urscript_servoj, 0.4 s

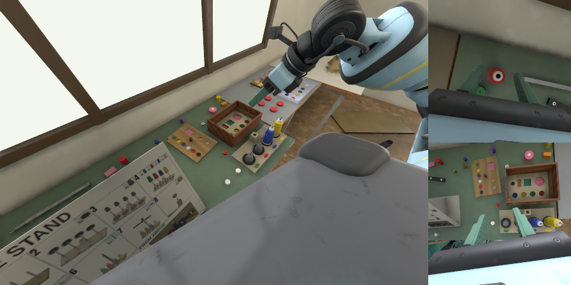R joints 107 85 -63 130 -87 81 22, 416 -343 1121, 46 20 -87, 42 -91 1, 52. L joints 101 79 -95 93 -111 49 38, 536 557 912, 49 12 -86, 26 -96 1, 60. Torso joints 453. Base. Head -30 50. Camera 152 -39 1363, 56 -32 -77, -50 -87 0
servoj([1.8681, 1.4766, -1.0938, 2.2755, -1.5130, 1.4059, 0.3892]) # right
rq_move(135) # right
servoj([1.7675, 1.3800, -1.6653, 1.6152, -1.9346, 0.8606, 0.6666]) # left
rq_move(115) # left
set_torso([0.453])
set_base([0.000, 0.000, 0.0000])
set_head([-0.5252, 0.8733])

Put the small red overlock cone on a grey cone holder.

servoj([1.6826, 1.3406, -1.6906, 1.5651, -1.9819, 0.7587, 0.7150]) # left
rq_move(208) # left
set_base([0.000, 0.000, 0.0002])
